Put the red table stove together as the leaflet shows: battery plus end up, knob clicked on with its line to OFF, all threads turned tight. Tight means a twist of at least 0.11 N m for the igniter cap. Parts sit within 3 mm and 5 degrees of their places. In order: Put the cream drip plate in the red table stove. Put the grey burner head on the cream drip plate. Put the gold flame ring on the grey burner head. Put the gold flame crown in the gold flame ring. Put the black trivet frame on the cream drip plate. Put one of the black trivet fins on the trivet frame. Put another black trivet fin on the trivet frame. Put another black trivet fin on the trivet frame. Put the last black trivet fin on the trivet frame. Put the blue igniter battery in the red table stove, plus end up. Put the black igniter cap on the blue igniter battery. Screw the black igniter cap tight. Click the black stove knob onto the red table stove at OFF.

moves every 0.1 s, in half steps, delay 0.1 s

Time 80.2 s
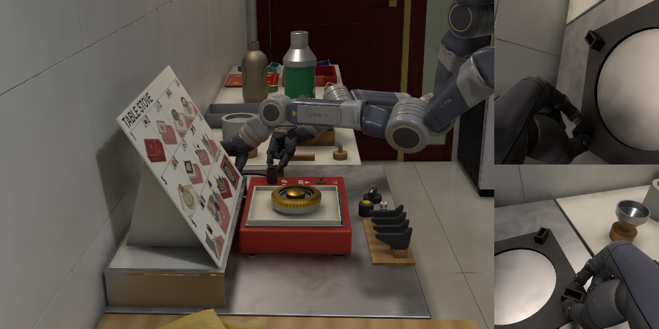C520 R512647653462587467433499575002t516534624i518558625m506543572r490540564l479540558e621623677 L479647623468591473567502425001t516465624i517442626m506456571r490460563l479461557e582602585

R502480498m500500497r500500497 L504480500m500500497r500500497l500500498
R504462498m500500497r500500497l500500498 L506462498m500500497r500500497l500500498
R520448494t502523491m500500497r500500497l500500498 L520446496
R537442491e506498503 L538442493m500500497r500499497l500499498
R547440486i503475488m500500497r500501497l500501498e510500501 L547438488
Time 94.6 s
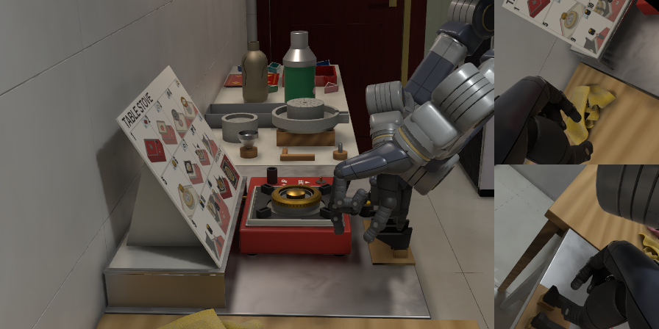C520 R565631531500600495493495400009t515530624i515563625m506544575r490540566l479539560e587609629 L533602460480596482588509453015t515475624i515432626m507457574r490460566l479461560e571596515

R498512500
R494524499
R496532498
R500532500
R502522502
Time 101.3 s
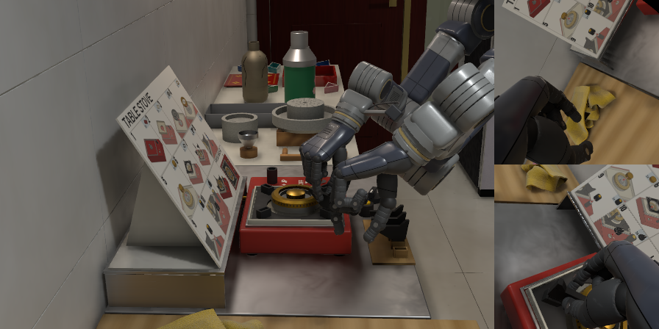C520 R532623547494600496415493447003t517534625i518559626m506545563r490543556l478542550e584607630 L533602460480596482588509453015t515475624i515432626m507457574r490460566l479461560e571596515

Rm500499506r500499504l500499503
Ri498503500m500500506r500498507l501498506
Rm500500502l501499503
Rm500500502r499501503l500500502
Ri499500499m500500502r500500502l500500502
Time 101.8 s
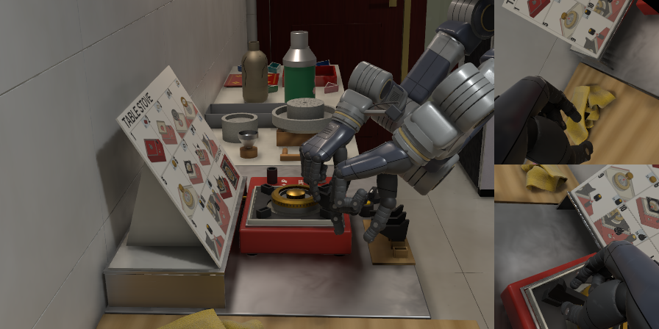C520 R532623547494600496415493448009t516530625i516564626m506544569r490541563l479539556e584607630 L533602460480596482588509453015t515475624i515432626m507457574r490460566l479461560e571596515

R502496502r500500502l501499502
Rm500500502r500499502l501499503
Rm500500502
Rm500500502r500499501
Rm500500502
R502498502 L504498502498500500500t500497500i500505499e508506495
R502490502 L507498511498504498500t500496500e546536474
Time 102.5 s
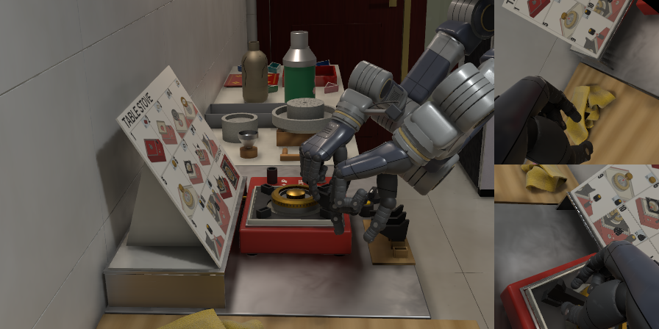C520 R532623547494600496415493448010t515530625i515564625m506544573r490540566l479539560e584607630 L533602460480596482588509453015t515475624i515432626m507457574r490460566l479461560e571596515

R502482502 L510504527500508498500i500504500e569552466
R504478500 L513510537502508498500t500496499i501506499l500499499e560544479
R504476502 L513508539502510498500t500499500i500501500l500499500e551532486
R501470516500504502500 L518508553502516496500t500494499i501507498m500500499r500500499l500500499e568532476
R499462532501508506500 L526512572501522492500t500502501i500497501m500499500r499500500l500500501e586534471
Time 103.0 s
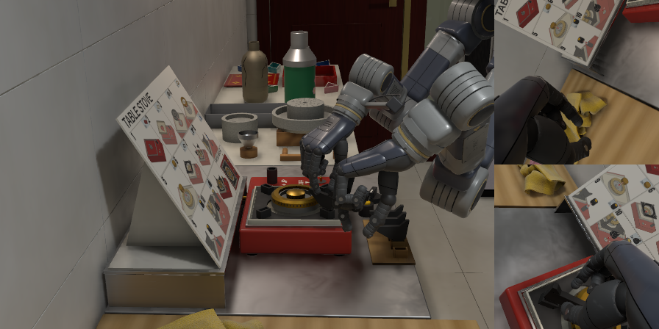C520 R532618547494600496415493448010t515530625i515564625m506544574r490540566l479539560e583605629 L535603468481597483584507446007t515470624i515438625m507457574r490460566l479461559e589608508

R498462552499512508500 L531516588501528490500t500501501e588530473
R497470579497516510500 L534516597503532490500i499496501r500500501e580522477
R494482599497520512500 L537518601503534490500t500501500e569514484
R493490605497522514500 L537518603503536490500l501500500e557510489
R493496605497522514500 L537518603505536492500e548508494
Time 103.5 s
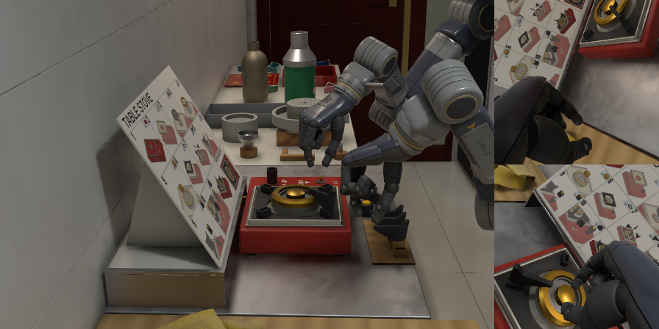C520 R530611564485599495410485459010t515530625i515564625m506544574r490540566l479539560e585610637 L543608490486598488569501427009t515470624i515437625m507456574r490460566l478461560e606613503

R495500605495522514500 L537518601505534492500e538508499
R495504605495520514500 L534518599503534492500e530506499
R493506605495520512500 L534520599503536492500e528502496
R493506605495520512500 L535522601505536494500e527498492
R493506605493522515500 L534524599505534494500e527496490
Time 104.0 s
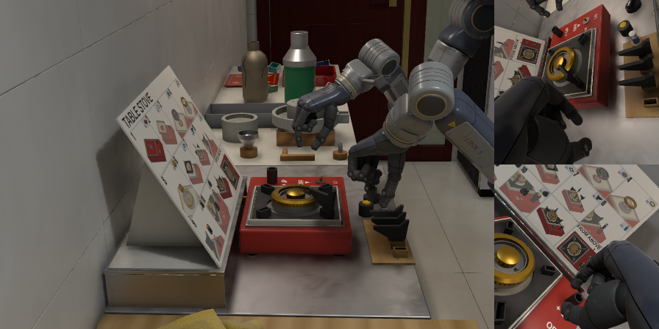C520 R527611595470595495407470480010t515530625i515564625m506544574r490540566l479539560e603623653 L553614520492600495538498408009t515470624i515437625m507456574r490460566l479461560e618615502

R493508605493522515500 L534526599505534494500e521490484
R495510605493520515500 L534528599505534494500e514486481
R495510605491518513500 L534532595508534495500e508482477
R493508603491520513500 L532540590508534495500e502480476
R494506591493518513500 L526546576506530496500e495492490
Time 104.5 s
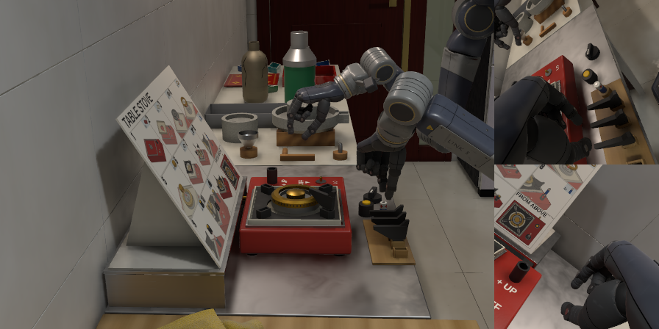C520 R524613623457590494410457501010t515530625i515564625m506544574r490540566l479539560e625629655 L563622547498600502507503400009t515470624i515437625m507456574r490460566l479461560e622612497

R496504573495512510500 L518546553504522498500e499508510
R498502548497506506500 L508536529504514500500e503512516
R500500522498504502500 L503518512
hold
hold
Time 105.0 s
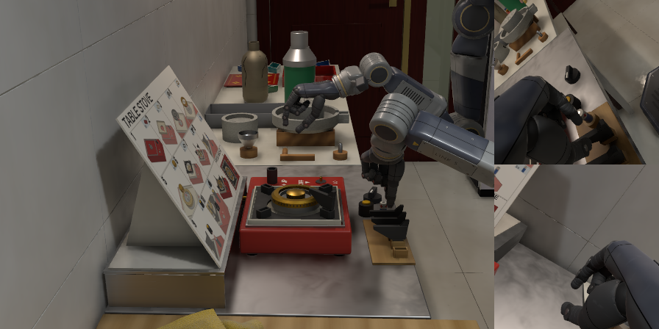C520 R523614637451587495413452510010t515530625i515564625m506544574r490540566l479539560e631629653 L566631558501600505492506400009t515470624i515437625m507456574r490460566l479461560e622613499

hold
hold
L502512504
L504526506498498500500
L504534506
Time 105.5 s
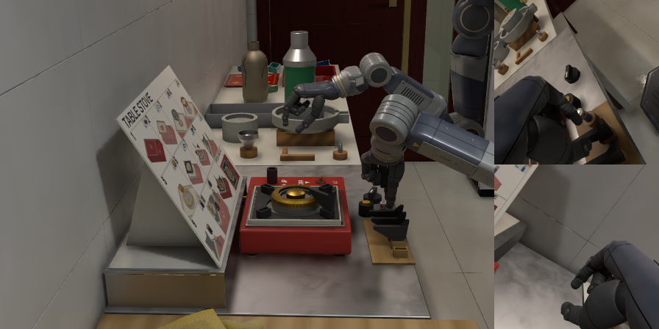C520 R523614637452587495413452510010t515530625i515564625m506544574r490540566l479539560e631629653 L566632558500600505492505400009t515470624i515437625m507456574r490460566l479461560e623613499

L502532502
L500520500
hold
hold
hold
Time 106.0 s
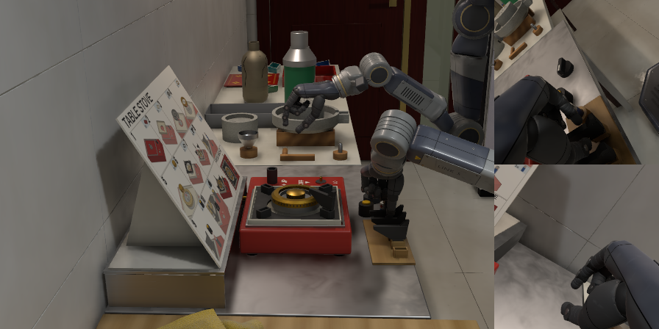C520 R523614637452587495413452510010t515530625i515564625m506544574r490540566l479539560e631629653 L566639558501600505493505400009t515470624i515437625m507456574r490460566l479461560e626615502

Lt500495500i501505500
hold
Li501505500
Lt500496500i500505500
Lt500496500i500505500
Lt500496500i501506500
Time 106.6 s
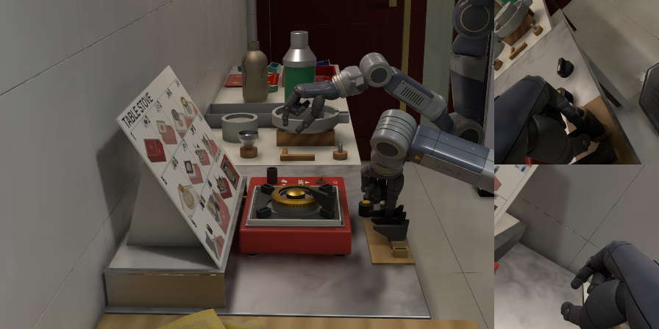C520 R523614637452587495413452510010t515530625i515564625m506544574r490540566l479539560e631629653 L566639558501600505493505400000t515464624i516443626m507456574r490460566l479461560e626615502

Lt500498499i501504499
Lt501492497i502510496m500501498r500500498l500500498
Lt502485494i503515493m500500497r500500497
Lt502483494i503516493m500500497r500500497l500500497
L502488502t501483494i502516493m500500497r500500497
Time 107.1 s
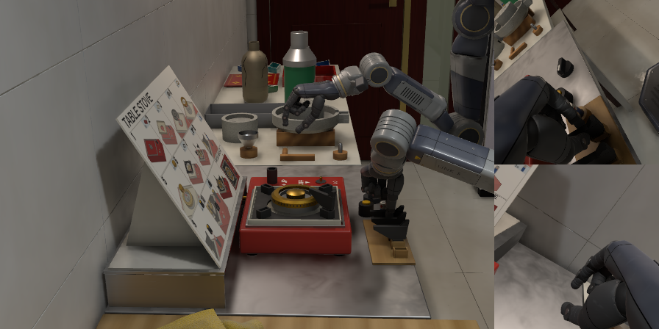C520 R523614637452587495413452510010t515530625i515564625m506544574r490540566l479539560e631629653 L566639558501600505493505400000t516463624i518445625m507456572r490460564l479461558e626615502

L504470502i501517493m500500497r500500497l501500497
L500458502500494502500t501484494m500500497r500500497
L492454503500480500500m500500497r500500497l501499498
L483456507500466498500t503484494m500500497r500500497l500500498
L473458510498454500500
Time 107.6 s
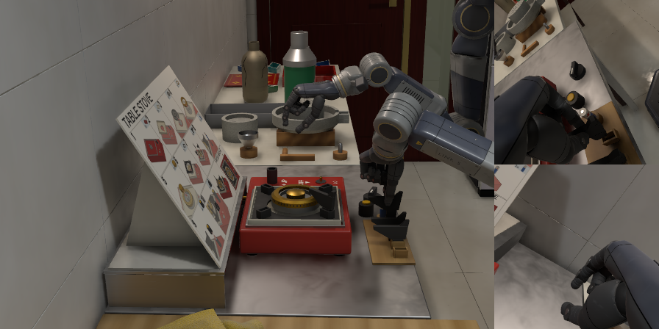C520 R523614637451587495413452510010t515530625i515564625m506544574r490540566l479539560e631629653 L564629559500600505507505400000t515463624i516445625m507456567r490460559l479460554e623614500

L461462513498444500500m500500497r500499498l500500498
L453462516500438500500
L447466518500436500500e462496499
L446470521498434500500m500499498r499499499l500499499
L444472521498434500500
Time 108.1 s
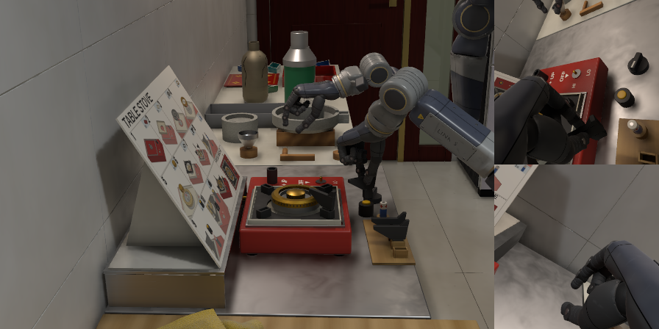C520 R523614637452587495413452510010t515530625i515564625m506544574r490540566l479539560e631629654 L551620563499600502560503420000t515463624i516446625m507456564r490459557l479460552e614614501

L444474521500434500500
L444476521500434500500r500499499l500499499
L441480519500434502500
L439482519500434502500
L440484521500434502500
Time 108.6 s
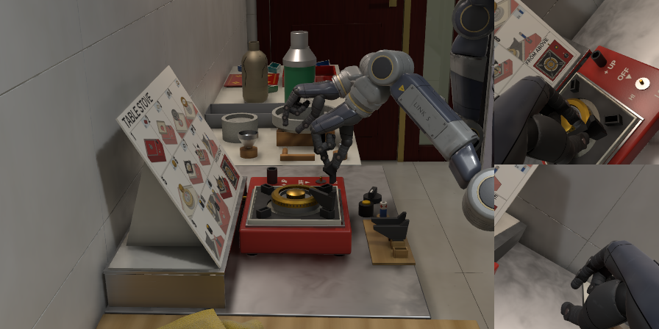C520 R523614637452587495413452510010t515530625i515564625m506544574r490540566l479539560e631629654 L534614568498600501595503469000t515463624i516446625m507455563r490458556l478458551e594611506

L440486521500434502500e413468541
L440490521500434502500e418466549
L440492521500434502500e425468559
L440498521500434502500e433470566
L444504521500438502500e445472565
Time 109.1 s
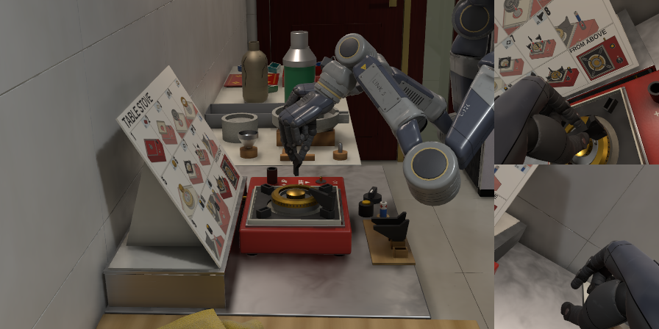C520 R523614637452587495413452510010t515530625i515564625m506544574r490540566l479539560e631629654 L517612574497600500595503530000t515463624i516446625m507455563r490458556l478458551e572602521

L449510518500444502500
L461518513500452504500
L475526508500462504500
L486524503500474502500
hold
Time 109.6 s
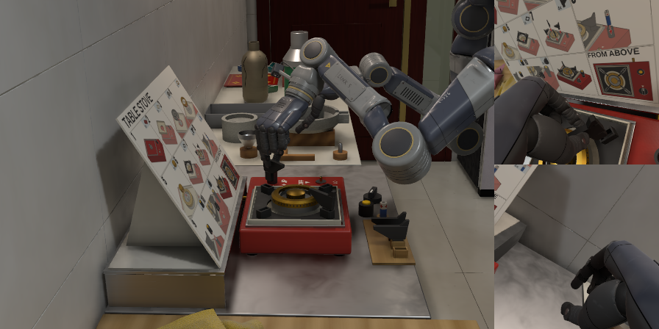C520 R523614637452587495413452510010t515530625i515564625m506544574r490540566l479539560e631629653 L507618577495600498575505566000t515463624i516446625m507455563r490458556l478458551e566599534

hold
hold
hold
hold
L500500500502496500500
L500502500504494500500
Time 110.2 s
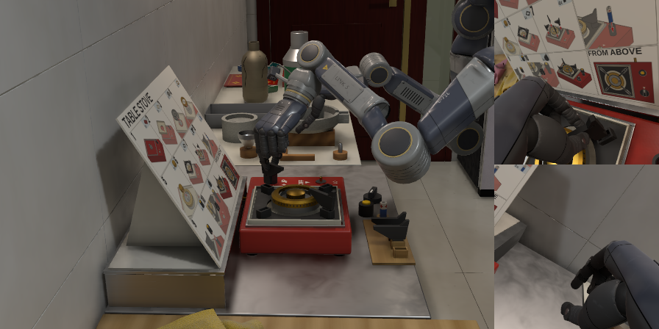C520 R523614637452587495413452510010t515530625i515564625m506544574r490540566l479539560e631629653 L507618577495600499574504567000t515463624i516446625m507455563r490458556l478458551e566599534

L500506500
L502508500
L502508500
L502506500t504484494i503516493r500499500
L502508500
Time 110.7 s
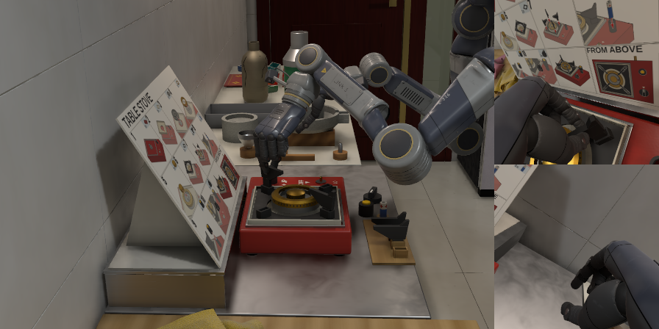C520 R523614637452587495413452510010t515530625i515564625m506544574r490540566l479539560e631629653 L506620577496600500573503568000t515463624i516445625m507455563r490458556l478458551e567600534

L502508500
L502508500
L502508500
L502508500
L502508500
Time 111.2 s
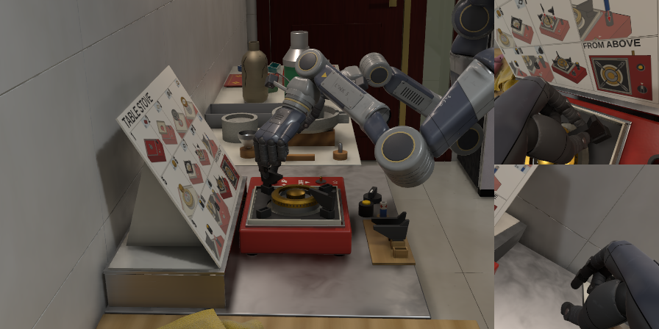C520 R523614637452587495413452510010t515530625i515564625m506544574r490540566l479539560e631629653 L506623577496600500573503568000t516463624i518445625m507455562r490457556l478458551e568602534

hold
hold
hold
Lt502492498i501509497
L502496502t500501500i500501500
Lt500502500i500499500
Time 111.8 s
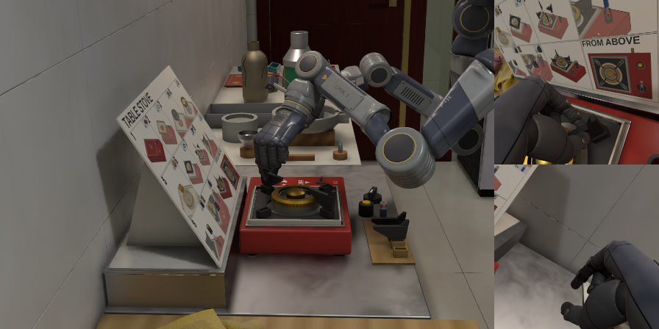C520 R523614637452587495413452510010t515530625i515564625m506544574r490540566l479539560e631629653 L507623577496600500573503568000t516463624i518445626m507455562r490457556l478458551e568602534

Lt500503500i500498500
Lt500503500i500496500
Lt500505500i499493500m500501503r500501502l500501501
Lt500503500i498494499m500501506r500500504l501503503
Lt500502500r500501504l501502505
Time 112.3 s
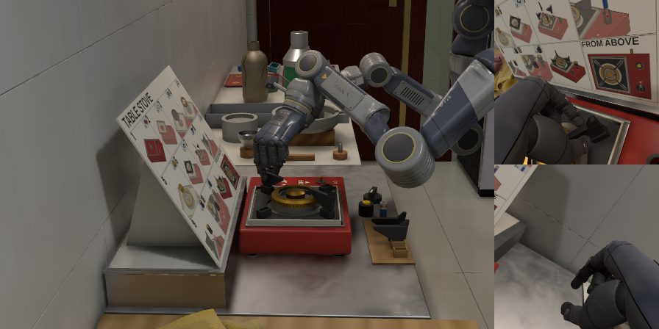C520 R523614637452587495413452510010t515530625i515564625m506544574r490540566l479539560e631629653 L507623577496600500573503568007t515469624i517438626m507456565r490458558l478460552e568602534

Li499498500r500503504
Lt500501500m500500502r500503504l500500502
L502498498m500500502r500501505l500500502
hold
Lm499500502r500500502l500500502
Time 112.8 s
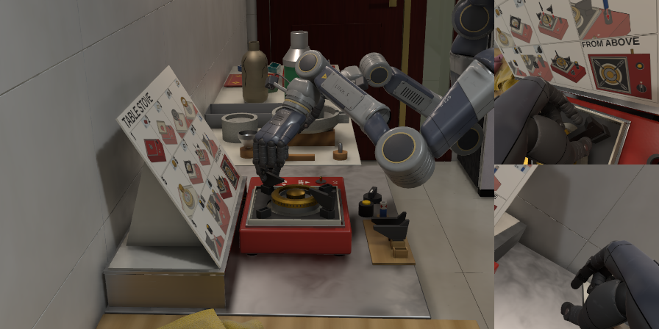C520 R523614637452587495413452510010t515530625i515564625m506544574r490540566l479539560e631629653 L507623577496600500573503568009t515470624i516436626m507456570r490460565l479461557e568602534

Lm499500502r500500501l500500502
Lm500500502
Lm500500502
L502490500m500500502l501500501
L502472500m500500502e488484499
L506460498500506504500e489484491
L513458493501518508500e500494476
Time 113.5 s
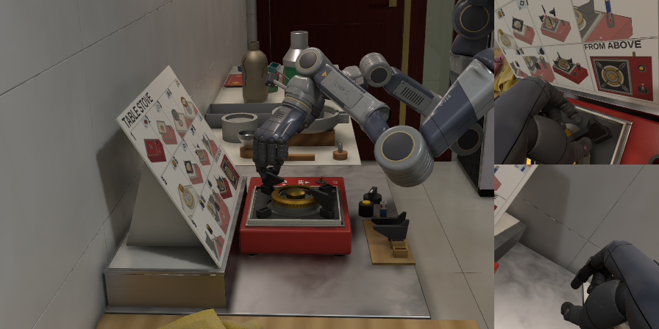C520 R523614637451587495413452510010t515530625i515564625m506544574r490540566l479539560e631629653 L507619577495600500573504568009t515470624i516436626m506456574r490460566l479461559e567600533

L523468488499530512500
L535478483499540516500
L546486478498548518500
L554494475496554520500e578538423
L558500475492556519500e594536420
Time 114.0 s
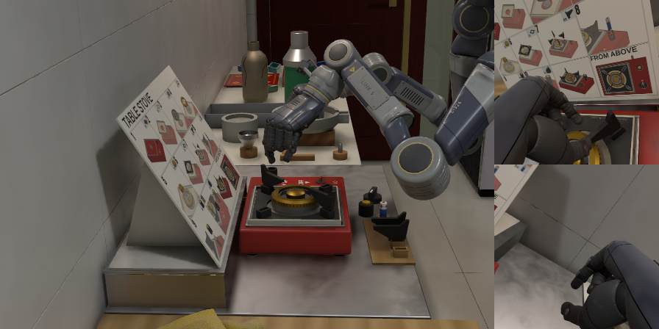C520 R523614637452587495413452510010t515530625i515564625m506544574r490540566l479539560e631629653 L513613573484599502589514543009t515470624i516436626m506456574r490460566l479461559e575605522

L560504473490558519500e612534426
L560506473489558517500e623524430
L560508473487558515500e624504427
L558508473485558511500
L558512473483558507500
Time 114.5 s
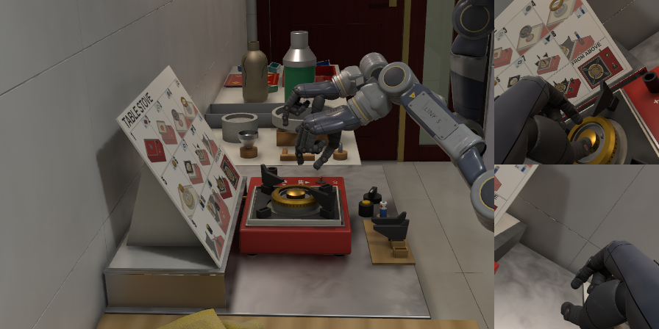C520 R523614637452587495413452510010t515530625i515564625m506544574r490540566l479539560e631629653 L528614567469595506594532489009t515470624i516436626m506456574r490460566l479461559e605612501

L558516471482558503500
L558518471482560502500e568380402
L556518471482560498500e538350408
L554520471481560492500e510328423
L548520472483556489500e488326447
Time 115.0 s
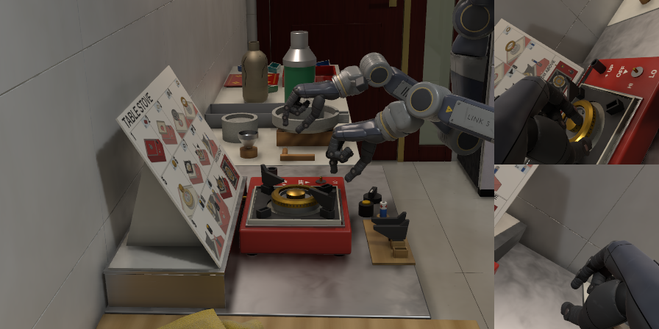C520 R523614637451587495413452510010t515530625i515564625m506544574r490540566l479539560e631629654 L546619559470595508568527432009t515470624i516436626m506456574r490460566l479461559e626578474

L542518474485552489500e484366471
L538516475485550487500e487426489
L540518477487552485500e490474497
L543522480491556483500e484508501
L541522485495554482500e478518502
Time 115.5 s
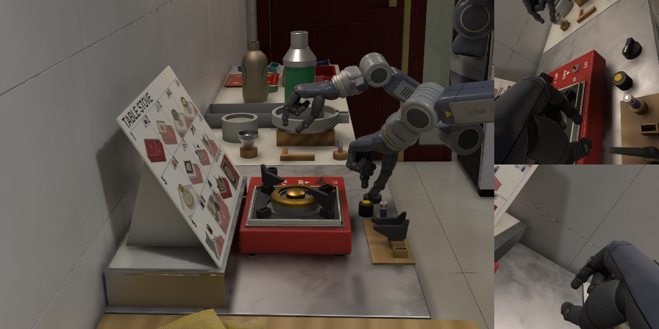C520 R523614637452587495413452510010t515530625i515564625m506544574r490540566l479539560e631629654 L557624553484598506534511407009t515470624i516436626m506456574r490460566l479461559e624559470

L535522487495548484500e470522504
L525524490497538486500e468528507
L519524492497528490500e474524506
L512514497498516494500
L506504499
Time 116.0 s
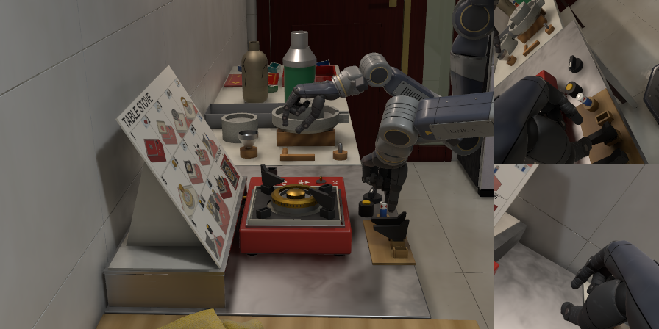C520 R523614637452587495413452510010t515530625i515564625m506544574r490540566l479539560e631629654 L565631549500600506494506400009t515470624i516436626m506456574r490460566l479461559e617566471

hold
hold
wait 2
L500500502
hold
hold
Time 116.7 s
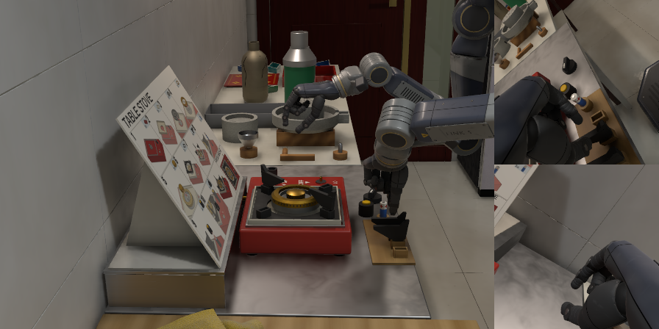C520 R523614637452587495413452510010t515530625i515564625m506544574r490540566l479539560e631629654 L565631549500600505494505400009t515470624i516436626m506456574r490460566l479461559e617566471

L502500504
L502514504
L502528506
L502532504
L502530502
L502516502
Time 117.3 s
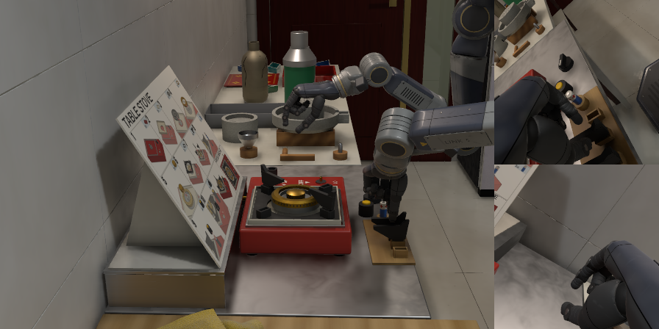C520 R523614637452587495413452510010t515530625i515564625m506544574r490540566l479539560e631629654 L566637549500600505494505400009t515470624i516436626m506456574r490460566l479461559e616570472

L502504502
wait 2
Lt500496500i500505500
hold
Li500506500
Lt500497500i501506500
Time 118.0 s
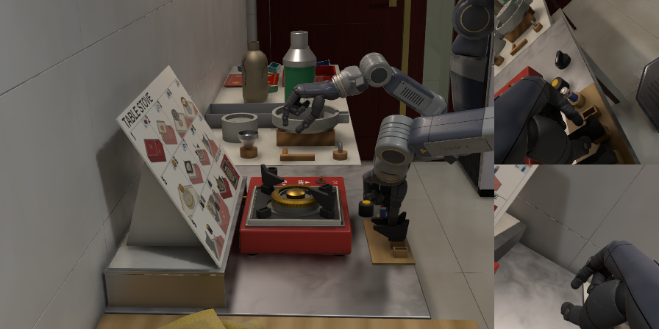C520 R523614637452587495413452510010t515530625i515564625m506544574r490540566l479539560e631629654 L566639550500600505494505400004t515467624i516440626m506456574r490460566l479461559e616570472

Lt500497500i501506500
Lt500497501i501506500
Lt499500500
Lt500494498i501508497m500500499r500500499l500500499
L502500500t501487495i502514494m500500497r500500497l500500497
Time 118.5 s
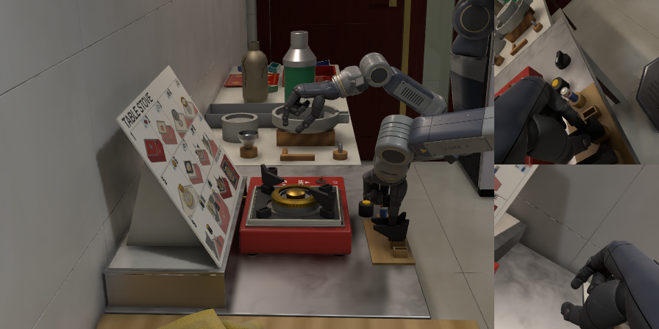C520 R523614637452587495413452510010t515530625i515564625m506544574r490540566l479539560e631629654 L566639550500600505494505400000t515466625i517446626m506456574r490460566l479461559e616570472

Lt502482493i503516492
L502488502i503515493m500500497r500500497l501500497
L502470502t502483494i502517493m500500497r500500497l501499498e498480496
L495454506500494500500m500500497r500500497l501499498e496470494
L483444517500482500500m500500497r500500497l500500498e492472497
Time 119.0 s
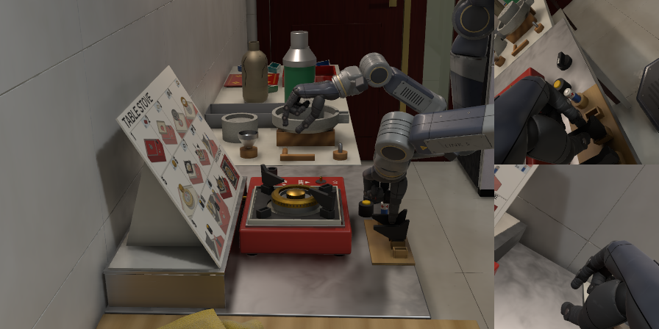C520 R523614637452587495413452510010t515530625i515564625m506544574r490540566l479539560e631629654 L565635549500600505494505400000t515463624i517446626m506456569r491460562l479460555e616567472

L470444529500470500500e484470497
L459452536500464500500m500500497r500500497l500500498e468466501
L451458540500462500500e454466506
L447464543500460498500m500500497r499499498l500499498e443458511
L448468545500460498500
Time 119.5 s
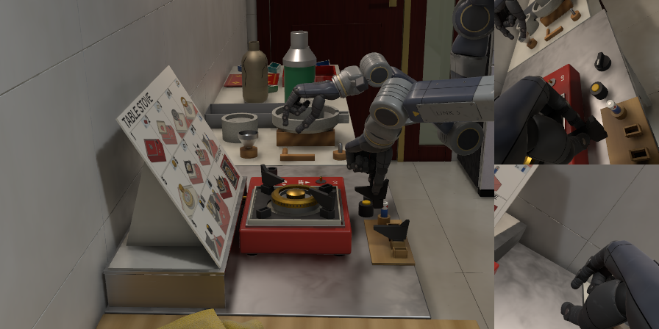C520 R523614637451587495413452510010t515530625i515564625m506544574r490540566l479539560e631629654 L556623557499600505520505402000t515464624i516446626m506456565r491460558l479460553e610559472

L446470545500462500500
L446476545500462502500m500499499r500498499l500499499
L444482547500460500500
L450492544502464500500e433458538
L459506536502470500500
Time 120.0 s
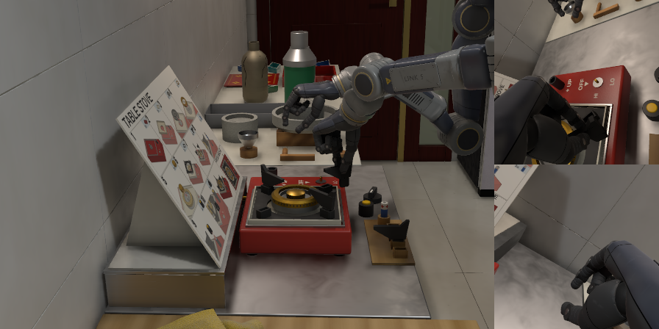C520 R523614637452587495413452510010t515530625i515564625m506544574r490540566l479539560e631629653 L539616570499600504556504418000t515464624i516446626m506455563r490458556l478458551e588544481

L474514522500478500500
hold
L500500500500496502500
hold
hold
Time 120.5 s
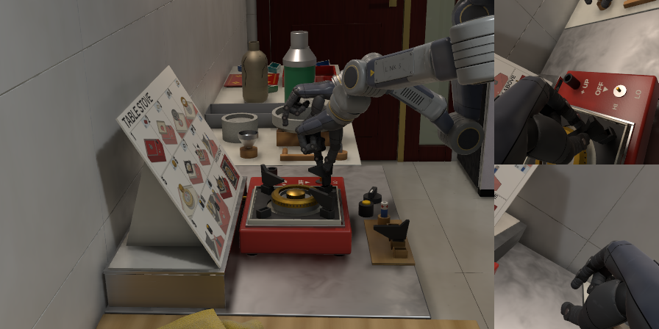C520 R523614637452587495413452510010t515530625i515564625m506544574r490540566l479539560e632629653 L534618574498600504567505426000t515464624i516446626m506455563r490458556l478458551e583544484

hold
L502498504
L503498508500498500500
L503500508502498500500
L502506504
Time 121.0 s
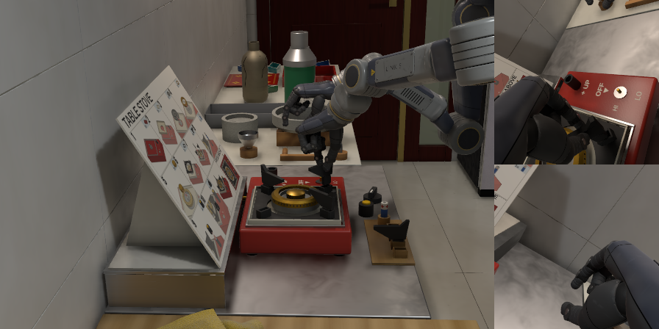C520 R523614637452587495413452510010t515530625i515564625m506544574r490540566l479539560e632629653 L534618575498600505567505426000t515464624i516446626m506455563r490458556l478458551e583545484

L502510502e496502502
L502510502
L502508502
L502508502
L502508500t504483494r500499499
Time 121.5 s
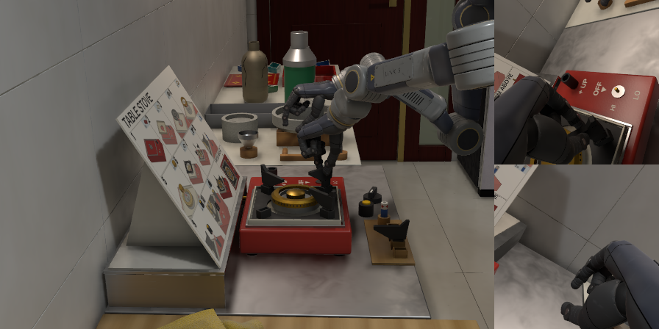C520 R523614637452587495413452510010t515530625i515564625m506544574r490540566l479539560e631629654 L534621575498600505567505426000t515464624i516446626m506455563r490458556l478458551e582546484

L502510500
L502510502
L502508502
L504506502
hold
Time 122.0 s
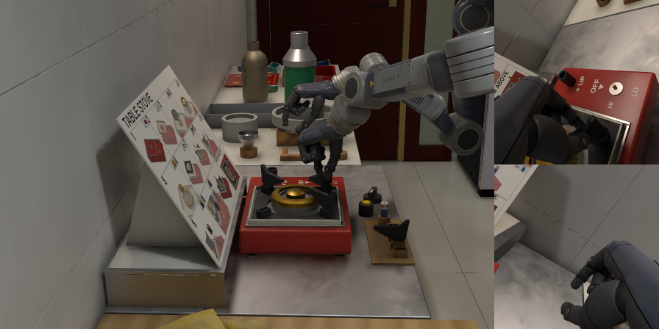C520 R523614637452587495413452510010t515530625i515564625m506544574r490540566l479539560e631629654 L534623575498600505567506426000t515464624i516446626m507455563r490457556l478458551e582549484

hold
hold
L502500502t502491498i502509497
L502498502t500501500i500501500
Lt500502500i500499500
